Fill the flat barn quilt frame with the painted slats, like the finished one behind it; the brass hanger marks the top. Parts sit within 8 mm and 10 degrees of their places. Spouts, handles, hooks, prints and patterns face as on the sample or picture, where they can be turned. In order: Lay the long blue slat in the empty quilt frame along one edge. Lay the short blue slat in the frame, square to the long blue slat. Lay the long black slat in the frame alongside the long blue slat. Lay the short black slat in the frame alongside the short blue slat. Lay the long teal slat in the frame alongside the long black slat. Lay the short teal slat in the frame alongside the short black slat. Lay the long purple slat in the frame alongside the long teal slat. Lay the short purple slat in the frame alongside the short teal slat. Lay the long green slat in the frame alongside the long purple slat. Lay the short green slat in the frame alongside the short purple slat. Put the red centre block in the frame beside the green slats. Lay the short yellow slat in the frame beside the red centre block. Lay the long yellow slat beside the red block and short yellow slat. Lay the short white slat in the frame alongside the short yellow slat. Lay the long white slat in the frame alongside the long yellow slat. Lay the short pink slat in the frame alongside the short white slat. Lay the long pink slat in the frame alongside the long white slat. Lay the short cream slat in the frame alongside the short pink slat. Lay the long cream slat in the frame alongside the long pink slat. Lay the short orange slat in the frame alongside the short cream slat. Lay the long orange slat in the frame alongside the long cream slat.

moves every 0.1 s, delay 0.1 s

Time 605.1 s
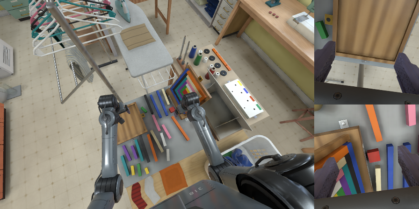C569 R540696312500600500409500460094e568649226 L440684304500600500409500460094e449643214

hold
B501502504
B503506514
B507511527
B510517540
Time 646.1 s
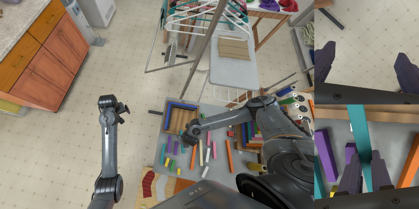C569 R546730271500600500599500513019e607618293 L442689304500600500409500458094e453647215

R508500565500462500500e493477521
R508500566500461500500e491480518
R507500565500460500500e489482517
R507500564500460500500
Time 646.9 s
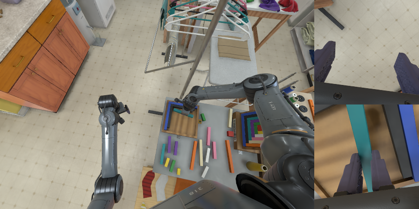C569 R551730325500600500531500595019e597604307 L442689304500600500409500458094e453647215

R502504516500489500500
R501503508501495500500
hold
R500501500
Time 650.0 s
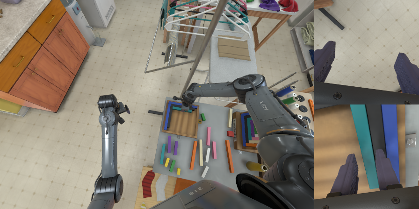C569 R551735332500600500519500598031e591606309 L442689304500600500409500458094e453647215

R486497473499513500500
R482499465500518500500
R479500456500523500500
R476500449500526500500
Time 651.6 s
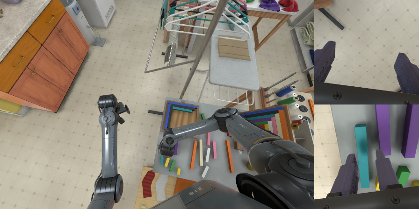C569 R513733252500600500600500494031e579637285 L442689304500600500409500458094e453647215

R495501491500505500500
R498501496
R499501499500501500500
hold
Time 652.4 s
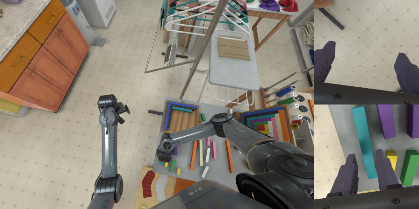C569 R511734247500600500599500484031e577640281 L442689304500600500409500458094e453647215

R500517501
R501517500500499500500
R501512500
R500507500500500500470
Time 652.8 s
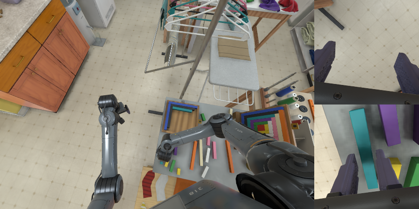C569 R511741247500600500599500485031e576640280 L442689304500600500409500458094e453647215

R499504500
hold
hold
hold
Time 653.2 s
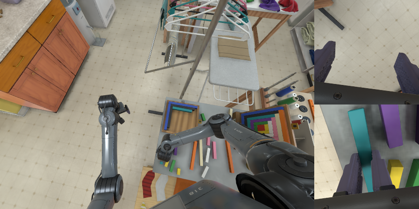C569 R511742247500600500599500484019e575641280 L442689304500600500409500458094e453647215

hold
R500498500
R500492500
R500486501
R501480501
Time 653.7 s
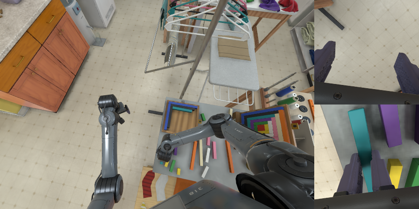C569 R511741247500600500599500484019e575640280 L442689304500600500409500458094e453647215

R502476503
R504479511
R506486521
R511493536
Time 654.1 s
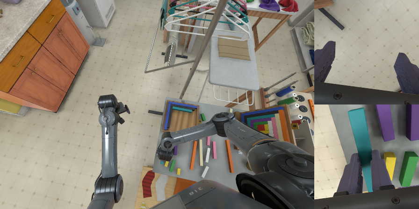C569 R512731249500600500599500484019e579639282 L442689304500600500409500458094e453647215

R515498548
R519500558e520477522
R520500563500501500500e519476522
R521500566
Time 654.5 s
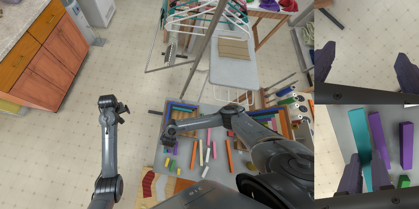C569 R518730269500600500599500484019e586632289 L442689304500600500409500458094e453647215

R521501565
R520501563
R519501559
R515503548
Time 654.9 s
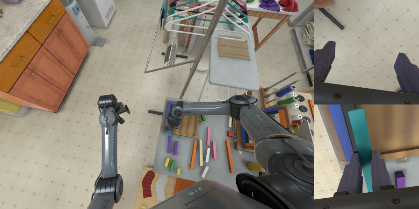C569 R526730298500600499599500484019e592623297 L442689304500600500409500458094e453647215

R511504534
R506504520501501500500
R503503510
hold
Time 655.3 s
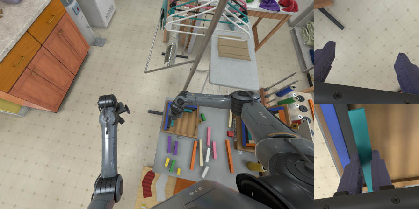C569 R531731314500600500599500483019e592620299 L442689304500600500409500458094e453647215

hold
hold
R501509500
R501518500
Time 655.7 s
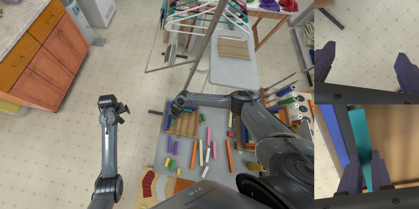C569 R531732315500600500598500483019e591620299 L442689304500600500409500458094e453647215

R499517499
R498511500
R498506503
R497503505500500500512
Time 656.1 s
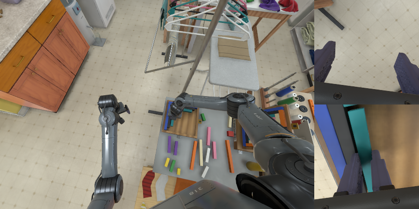C569 R531739315500600500598500483019e588623298 L442689304500600500409500458094e453647215

hold
hold
R500500500
hold
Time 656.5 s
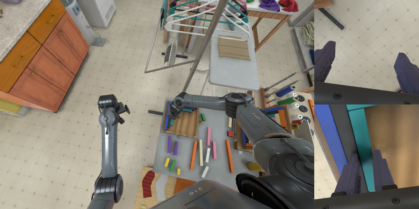C569 R530739316500600500598500483029e587623298 L442689304500600500409500458094e453647215

hold
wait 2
R500496500
R500492499
R500489495
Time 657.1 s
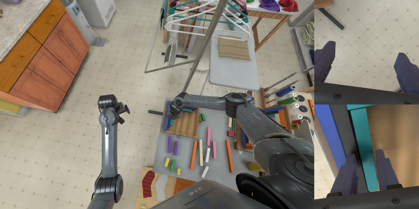C569 R530738316500600500598500483031e587623298 L442689304500600500409500458094e453647215

R498488487500499500500
R495490472499498500500
R494493457499497500500
R492497444500497500500
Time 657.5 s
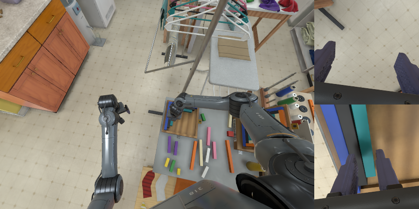C569 R529733310500600500599500484031e591622298 L442689304500600500409500458094e453647215

R490499438500496500500
R490500437500496500500e499512489
R491501439500496500500e496513489
R492501446500497500500e494513488
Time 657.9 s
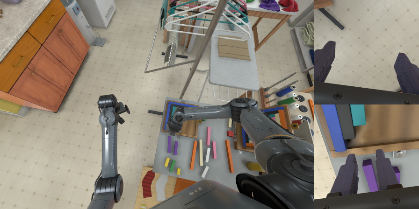C569 R526732284500600500599500490031e592626293 L442689304500600500409500458094e453647215

R493501456500497500500
R495501473
R498502487
R500501496
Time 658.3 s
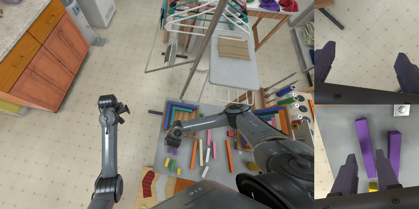C569 R523733265500600500600500494031e590632288 L442689304500600500409500458094e453647215

hold
hold
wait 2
R500507500
R500513500
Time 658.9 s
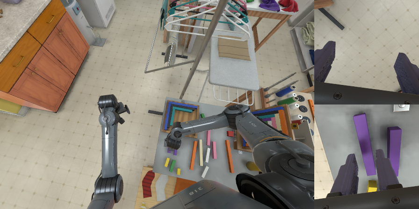C569 R523733263500600500600500494031e590632288 L442689304500600500409500458094e453647215

R499516500
R500517501500499500500
R500513500
R500508499500500500470
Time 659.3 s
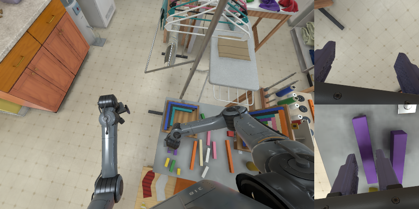C569 R523740264500600500600500495031e588633287 L442689304500600500409500458094e453647215

hold
hold
hold
hold
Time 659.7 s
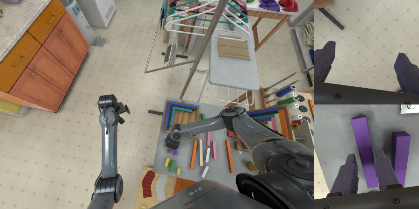C569 R523742263500600500600500494029e587634286 L442689304500600500409500458094e453647215

hold
R500499500
R500493500
R500486501
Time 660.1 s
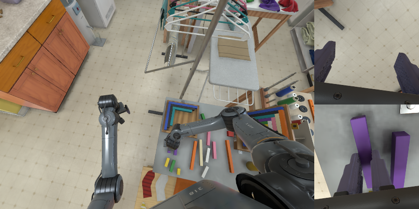C569 R523742263500600500600500495019e587634286 L442689304500600500409500458094e453647215

R500479502
R501476503500498500500
R505480510500493500500
R509486519500487500500
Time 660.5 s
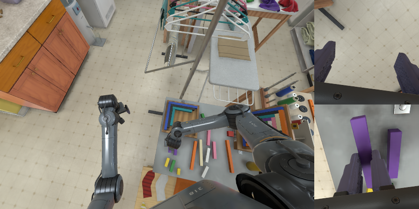C569 R524732265500600500600500497019e590632288 L442689304500600500409500458094e453647215

R515493533500479500500
R520498545499470500500
R525500554499464500500
R527500559500461500500
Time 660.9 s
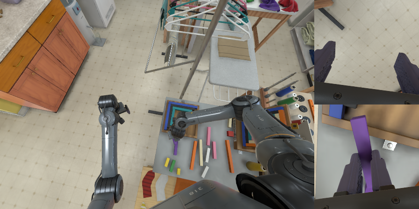C569 R531730281500600499594500534019e594623295 L442689304500600500409500458094e453647215

R529500561500459500500
R529500561500459500500
R527501559500461501500
R525502554500463500500
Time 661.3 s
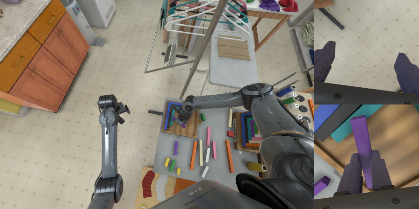C569 R543730308500600499557501582019e599611302 L442689304500600500409500458094e453647215

R520503543501470500500
R515503532501478500500
R509504519500487500500
R504503509500494500500
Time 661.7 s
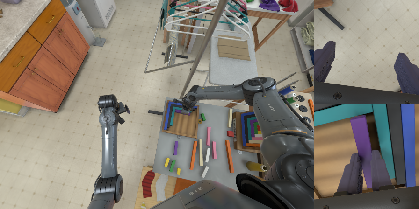C569 R551731325500600500521500598019e598606306 L442689304500600500409500458094e453647215

R501502502
hold
R500500500
hold
R500501500500499500500
R500509500
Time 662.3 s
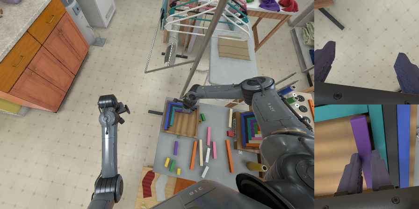C569 R551732327500600500517500598019e597606306 L442689304500600500409500458094e453647215

R500517499
R500516499
R500511501
R498506504
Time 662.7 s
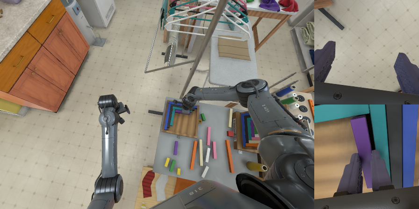C569 R551738327500600500517500599019e594610306 L442689304500600500409500458094e453647215

R497503505500500500512
hold
R498500502
hold
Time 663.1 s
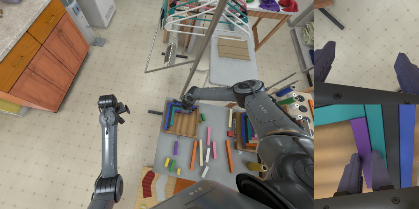C569 R550739328500600500517500599021e592611305 L442689304500600500409500458094e453647215

R500500500
hold
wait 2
R500496500
R500492499500501500500
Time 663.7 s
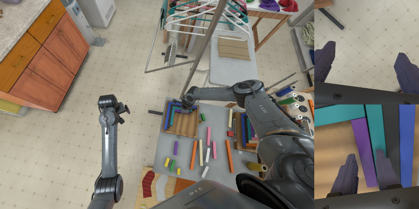C569 R550739328500600500517500599031e591611306 L442689304500600500409500458094e453647215

R499489497500503500500
R498488492500505500500
R496490481500512500500e510494500
R493493469500520500500e512499496
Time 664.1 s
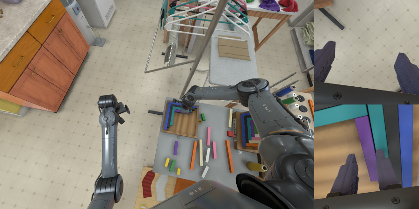C569 R550735326500600500521500598031e595609306 L442689304500600500409500458094e453647215

R490496455500528500500
R488499444500534500500
R486501438500538500500
R485501436500541500500
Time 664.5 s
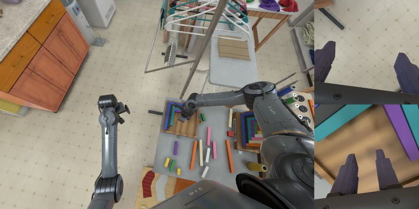C569 R546732308500600500558500582031e601611302 L442689304500600500409500458094e453647215

R485500435499541500500
R486500436499541500500
R486500439500539500500
R488501444500535500500
